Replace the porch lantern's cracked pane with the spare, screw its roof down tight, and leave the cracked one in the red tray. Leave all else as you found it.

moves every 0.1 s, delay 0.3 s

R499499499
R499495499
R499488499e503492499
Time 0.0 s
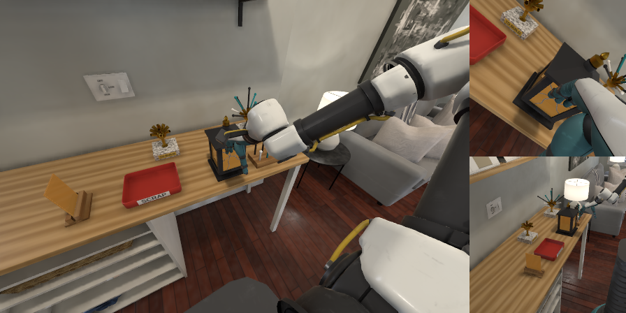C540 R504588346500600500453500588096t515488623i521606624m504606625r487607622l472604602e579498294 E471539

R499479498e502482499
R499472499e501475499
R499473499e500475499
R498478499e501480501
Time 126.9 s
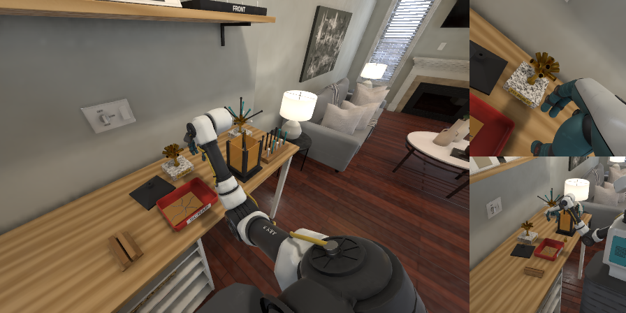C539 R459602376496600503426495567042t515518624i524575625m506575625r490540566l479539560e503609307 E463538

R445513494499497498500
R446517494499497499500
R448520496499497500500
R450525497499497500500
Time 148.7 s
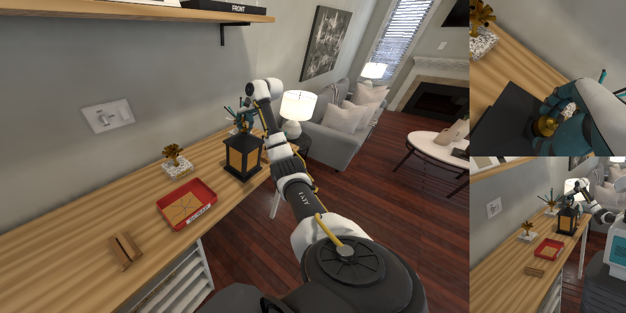C539 R514590412501600500419501559032t515523624i524570625m506570625r490540566l479539559e541579332 E463538

R500498497501488500500
R500498497
hold
hold
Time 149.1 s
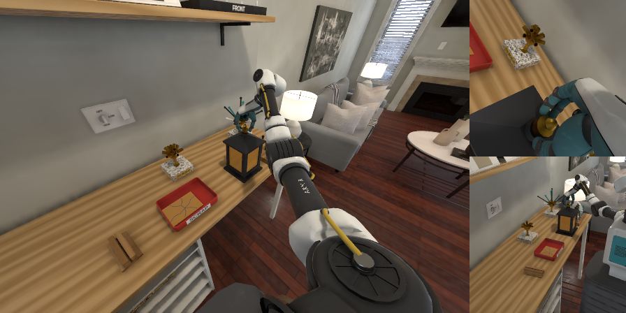C539 R514590412500600499403500523032t515523624i524570625m506570625r490540566l479539559e536568335 E463538

Rt500504500i499495500m500496500
hold
Ri500495500m500496500
Rt500501500i500499500m499500500
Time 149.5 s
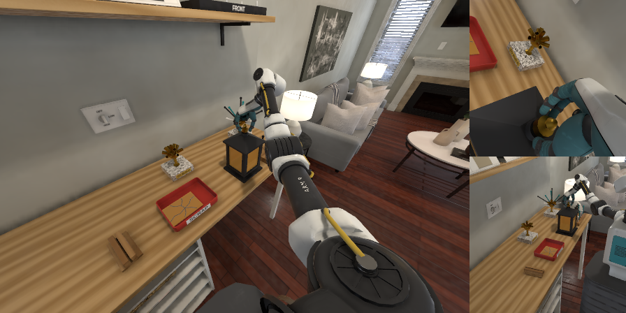C539 R514590412500600500402500522032t515524624i524570625m506570625r490540566l479539559e536568335 E463538

Rt500508498i500496499m500497499r500500498l500500499
Rt501516496i499493498m500494498r500500497l500500497
R500498497500504500500t502519494i499491497m500492497
R500498498500516500500r500500497l501500497
R499498498500526500500t501519495i498490497m499491497r500500497
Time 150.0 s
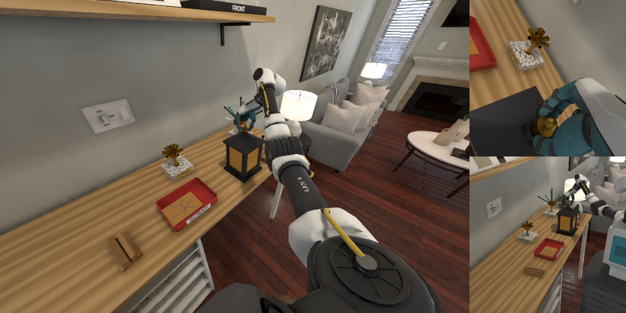C539 R514590412500600500402500522024t515527624i524566625m506566625r490540564l479539558e536568335 E463538

R499498497500532500500r500500497l501501498
R499498497500540500500t502518495r500500497l500500498
R500498498500549500500
R500498498500554500500t504518495r500501497l500500498
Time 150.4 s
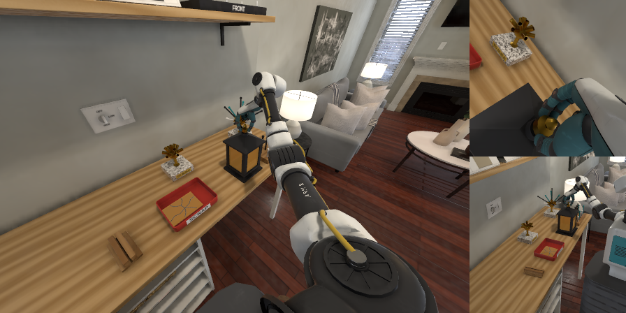C539 R514590412500600500411500545022t514528624i524565625m506566625r490540561l479539555e539575333 E463538

R499498498500555500500
R500498498500556500500
R500498498500556500500r499501499l500501499
R500498498500556500500
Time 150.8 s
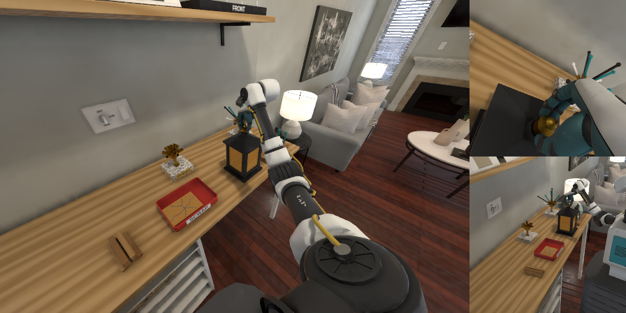C539 R514590412500600500467500594022t514528624i524565625m505566625r491541558l479540552e538590328 E463538

R500498498500557499500
R500498498499556499500r500501499l500501499
R500498498499554499500
R500498498500546499500
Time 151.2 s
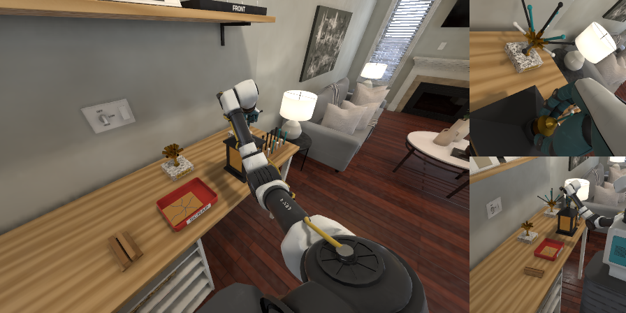C539 R515590412499600500534500594022t515528624i524565625m505565625r490542557l479541552e525591327 E463538

R500498497500536499500
R501498497500530500500
R501498498500528500500
R500498497500520500500
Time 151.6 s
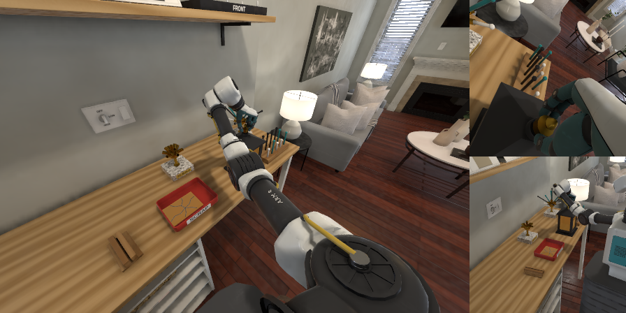C539 R515590412500600500586500551022t515528624i524565625m505565625r490542556l478541551e510579329 E463538

R500498497500509500500
hold
hold
R500498497500498500500t502517495i499491498m501493498
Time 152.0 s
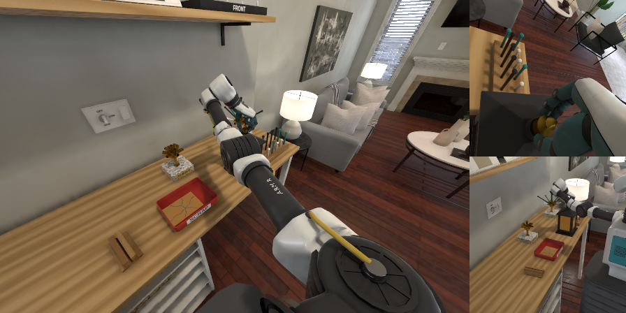C539 R515590412500600500598500520022t515528624i524565625m505565625r490542556l478541551e505565330 E463538

R500498497500495500500t501508498i499496499m500497499
R500498497501485500500t500499500i500501500m499500500
R500498498501474500500t499497500i500502500m499502500
R500498498500468500500t499496500i500503500m500504500
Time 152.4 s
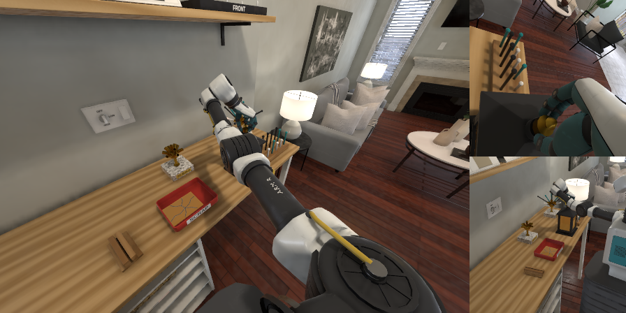C539 R515590412500600499598500522022t516528624i524565625m506565625r490542556l478541551e505564330 E463538

R500498498500462500500
R500498498500454500500
R500498498500448500500t500499500i500501500r500500503l500500503
R501497498500445500500i500501500m501501500r500499504l500499503
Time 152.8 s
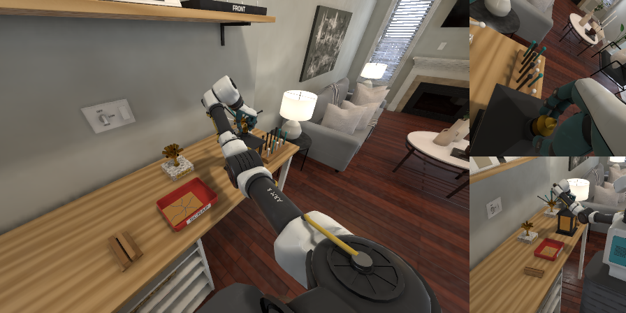C539 R515590412500600500584500554029t515525624i524569626m505568625r490542556l478541551e508577329 E463538

R500498498501445500500r500500505l501498506
R500498498501444500500i500501500r500500504l500499503
R499498498500444500500r500500503
R499497499500445501500l500500502
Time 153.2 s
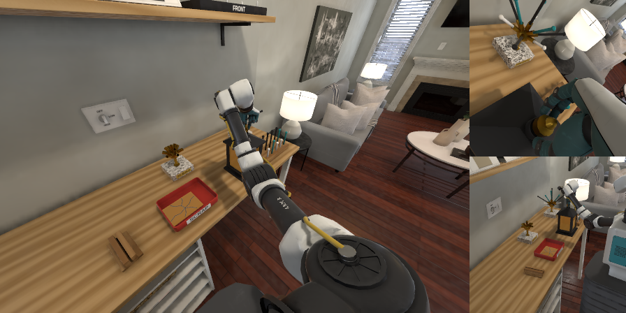C539 R515590412500600500518500598032t515523624i524570626m506570625r490542560l478540554e526591327 E463538

R499497499500445501500r500500502
R500497499500445501500
R500497498500450501500l500500502
R500497498500458501500r500499501
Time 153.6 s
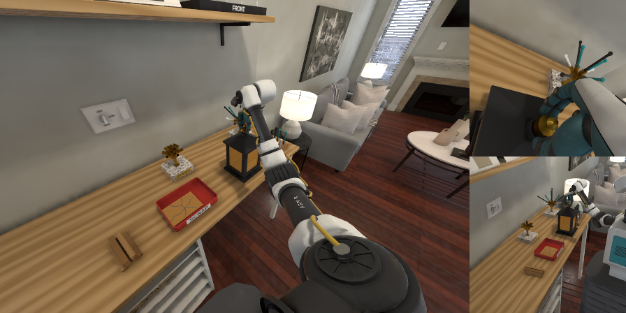C539 R514590412501600500453501588032t515523624i524571626m506571625r490542563l478540557e538589328 E463538

R500498498500465501500l501500501
R500498498500471501500r500499501l501499501
R499498497500484500500r500499501
R500497497
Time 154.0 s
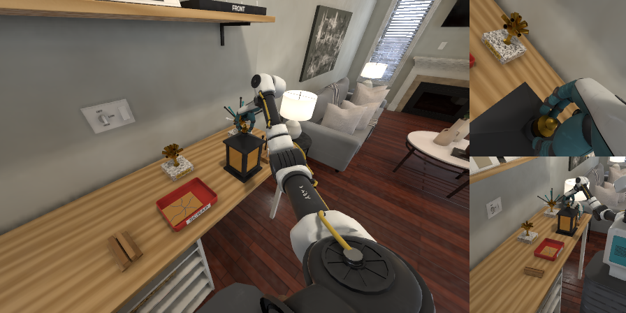C539 R514590412500600500409500541032t515523624i524571626m506571625r490541565l478540559e540578333 E463538

hold
R501498498500500500500
hold
hold
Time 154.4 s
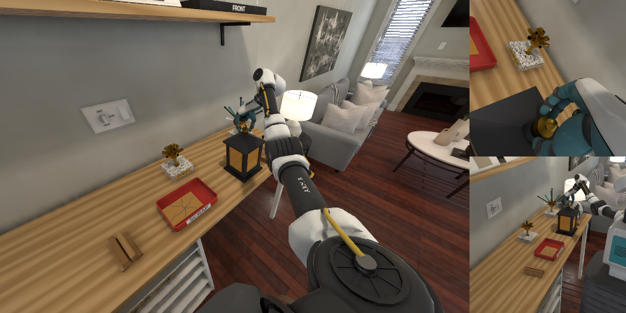C539 R514590412500600500402500522032t515523624i524571626m506571625r490540566l479539560e536568335 E463538

R499498497
hold
Rt500504500i500494500m500495500
hold
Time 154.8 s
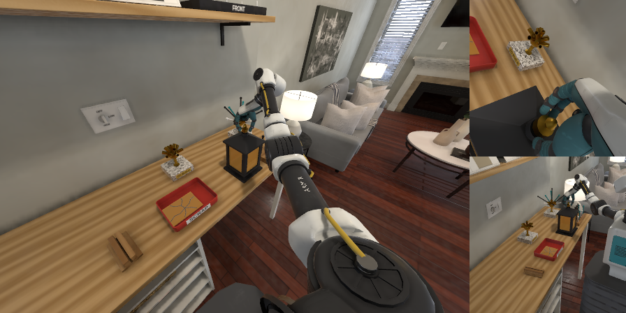C539 R514590412500600500402500522032t515523624i524571626m506571625r490540566l479539560e536568335 E463538

Rt500504500i500495500m500495500
Rt500501500m500499500
Rt500509498i499495498m500496498r500500498l500501498
Rt501516495i499492497m500493497r500500497l501500497
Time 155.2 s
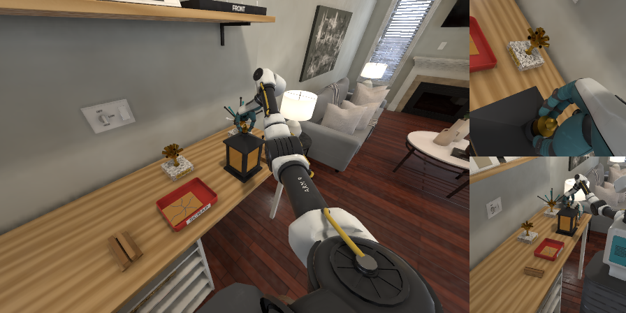C539 R514590412500600500402500522025t515526624i524565626m506566625r490540565l479539560e536568335 E463538

R500498498500505500500t501519494i499491497m500492496r500500497l501500497
R500498498500516500500t501519494i499490497m500491497r500500497l501500497
R500497498501527500500r500500497
R500497497501533500500r500500497l500500498
R500498498500541500500t502518495r500500497l500500498
R500498498500549500500
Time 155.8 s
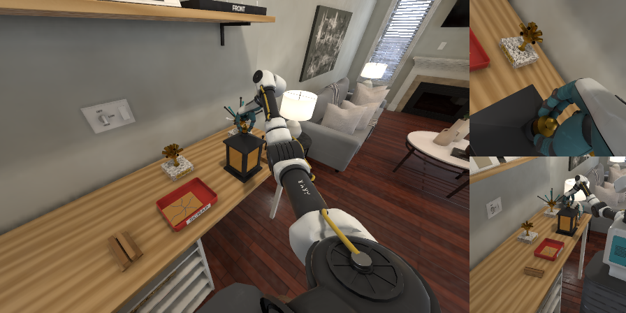C539 R514590412500600500406500535022t515528624i524565625m507566625r490540562l479539556e538572334 E463538

R499498498500554500500t503518495r500501497l500501498
R499498498500556500500
R500498498500556500500
R500498498500556500500t503518495r499501499l500501499
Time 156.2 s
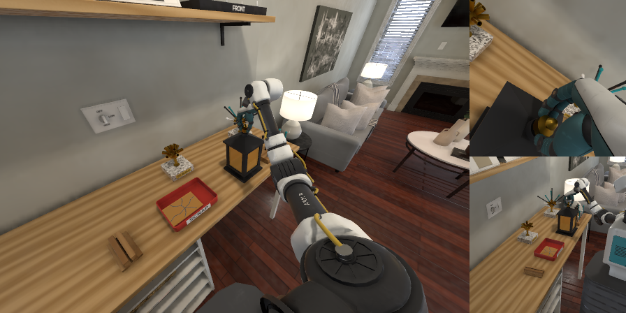C539 R514590412500600500451500587022t514528624i525564625m507566625r491540558l479539553e541588329 E463538

R500498498499557500500
R500498498499556499500
R500498498499555499500r500502499l500501499
R500498497500553499500
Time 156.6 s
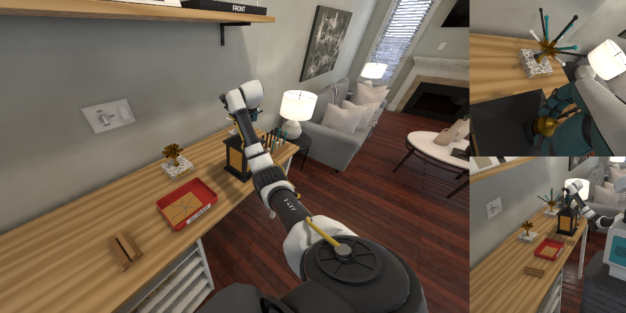C539 R514590412499600500526500596022t515528624i525564625m507566625r490541557l478541552e524591327 E463538

R500498497500546499500
R500498497500536499500
R500498497500530500500
R500498497500528500500
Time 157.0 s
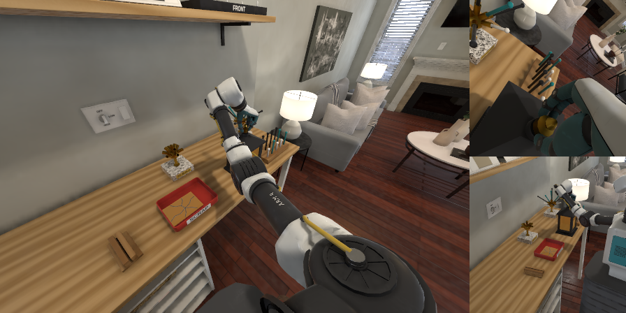C539 R515590412499600500580500561022t515528624i525565625m507566625r490543556l478542551e512583328 E463538

R500498497500519500500
R500497497500508500500
hold
Rt503518494m499490496
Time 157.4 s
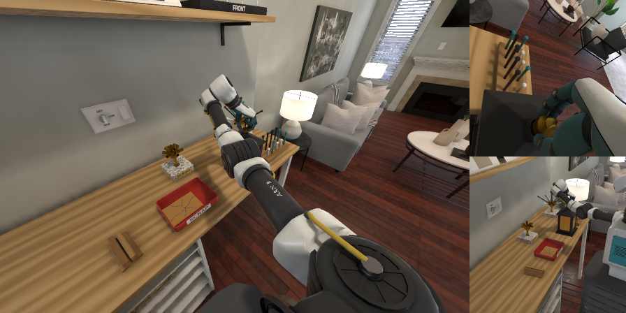C539 R515590412500600500598500521022t515528624i525565625m507566625r490543556l478542551e505565330 E463538

hold
R500498497500499500500t502511497i498494499m499494498
R500498497500498500500t500502500i500499500m500499500
R500498497500492500500t499498500i500502500m501502500
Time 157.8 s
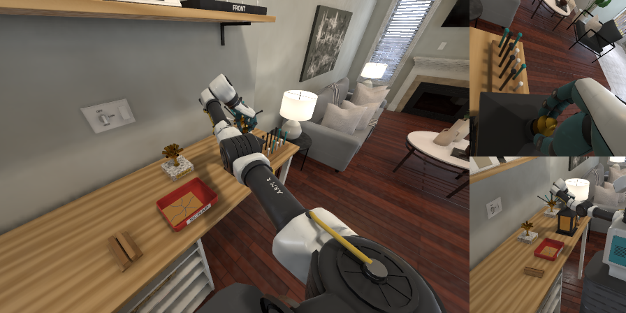C539 R515590412500600500598500520022t516528624i525565625m506566625r490543556l478542551e505564330 E463538

R500498497500481500500t499496500i500503500m501504500
R500498497500472500500i500503500
R500498498500467500500t500498500
R501498499500460500500m500501500
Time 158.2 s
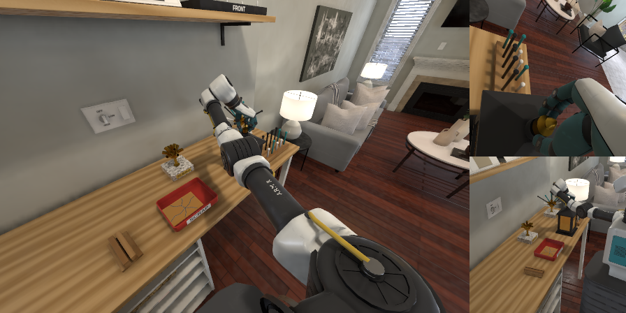C539 R515590412500600500595500532027t515525624i525568625m507568625r490543556l478542551e506570330 E463538

R501498499500452500500i500501500r500498504l501498502
R500498498500446500500t500499500i499501500r500499503l500499503
R500498498501445500500i499501500m499501500r500498507l501498506
R500497498501445500500l500500504
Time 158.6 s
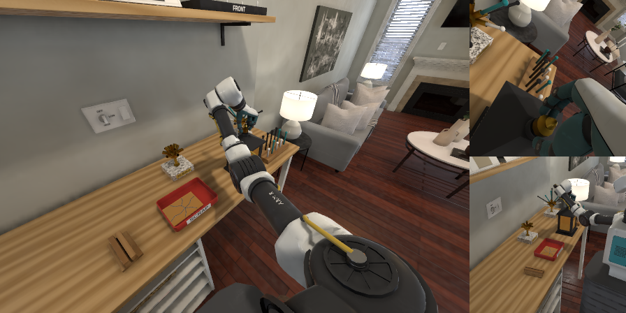C539 R515590412500600499571501570031t515524624i525569625m507570625r490543556l478542551e511582328 E463538

R500497498500445501500r500500504l500500502
R499497498500445501500r500500502l500500502
R499498498500444501500r500500502
R499498498500445501500
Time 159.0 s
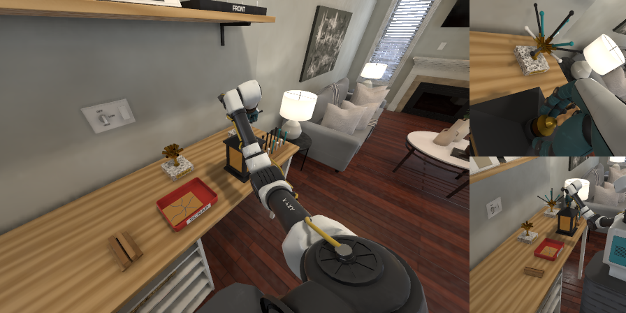C539 R515590412501600500493500600033t515523624i524570626m506571625r490541563l478540557e532591328 E463538

R500497499500446501500r500500502l501500501
R500497499500453501500
R500497499500460501500
R500498498500465501500l500499501
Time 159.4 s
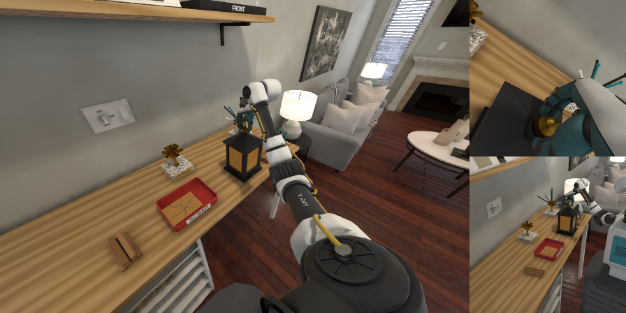C539 R514590412501600500426501567033t515523624i524570626m506571625r490541565l478540558e542584331 E463538

R499497498500474500500
R499497497500487500500
hold
hold
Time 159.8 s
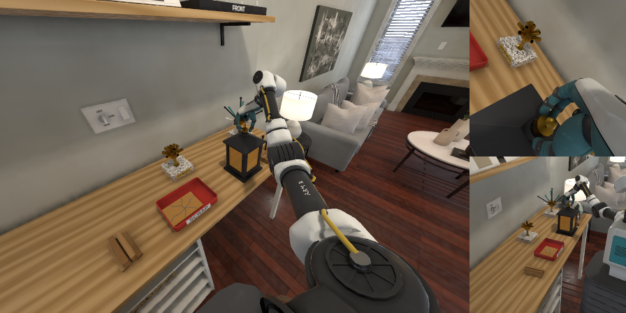C539 R514590412500600500404500528033t515523624i524570626m506571625r490541566l479539559e538573334 E463538

hold
Rt500504500i500495500m500495500
hold
Rt500504500i500495500m500495500
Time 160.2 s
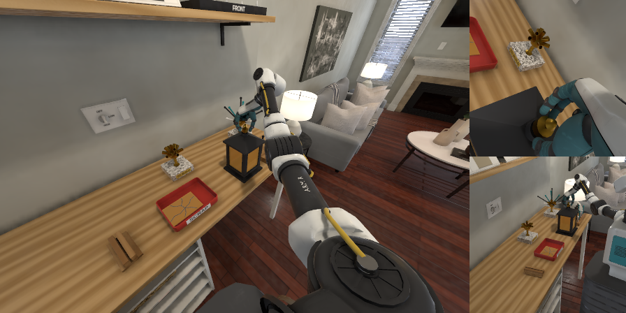C539 R514590412500600500402500521033t515523624i524570626m506571625r490541566l479539560e536568335 E463538

Rt500501500i500499500m500497500
Rt500506499i499496499m500497499r500500499l500501499
Rt501514497i499493498m500494498r500500497l501500497
R500499497500503500500t502520494i499490497m500492496l501500497
R500499498500514500500r500500497l501500497
R500498498501526500500t502520494i498489497m500491497r500500497l501500497
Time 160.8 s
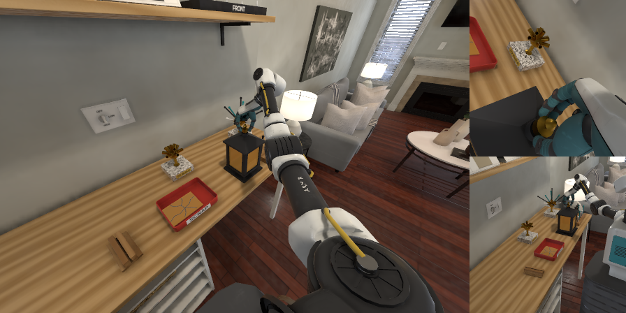C539 R514590412500600500402500522025t515526624i524566626m506566625r490541566l479539560e536568335 E463538

R500498497501532500500r500500497
R500498497500539500500r500500497l500500498
R500499498500548500500m499490496r500500497l500500498
R499499498500554500500t503516495i499490497m499491496l500501498
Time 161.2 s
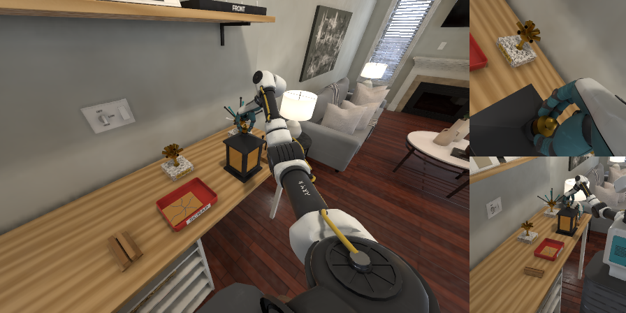C539 R514590412500600500410500544023t515528624i524565625m507566625r490540562l479539555e541579332 E463538

R499498498500556500500t503518495i499489497m499490496r500501497
R500498498500556500500l500501499
R500498498500556500500l500501499
R500499498499557500500r499501499
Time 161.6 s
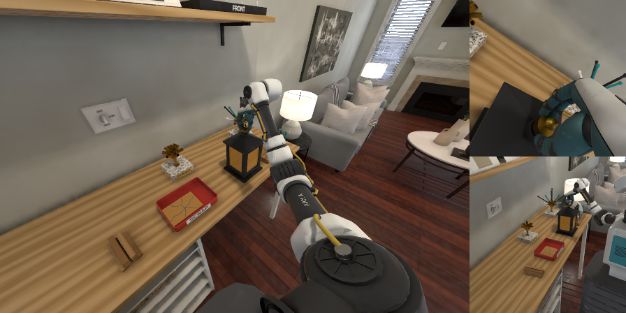C539 R514590412500600500448500585022t515528624i524565625m506566625r491540559l479539553e541588329 E463538

R500499498499556499500
R500499498499556499500t502519494r499501499l500501499
R500498498500555499500
R500498497500548499500
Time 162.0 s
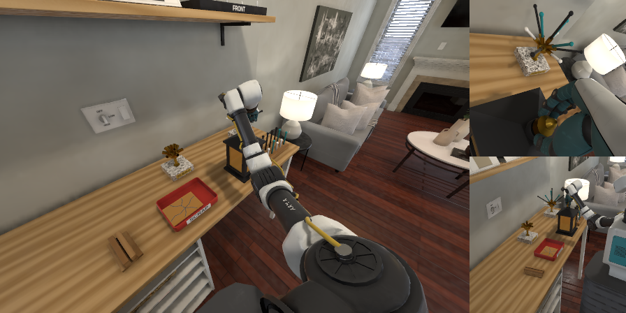C539 R515590412499600500522500597022t515528624i525565625m506565625r490541557l479541552e525591327 E463538

R500498497500537499500
R500498497500531500500t502517495i498490497m500492497r500501500
R500498498500528500500t502519495i497489497m500491497
R500498497500521500500
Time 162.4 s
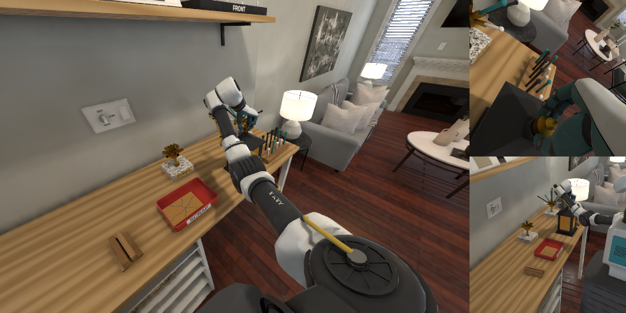C539 R515590412500600500582500557022t515528624i525565625m506565625r490542556l478542551e510580328 E463538

R500498497500510500500t502516495i498490497m500492497
Rt502514496i499491497m500493497
Rm500493498
Rt502517495i498490497m500492497
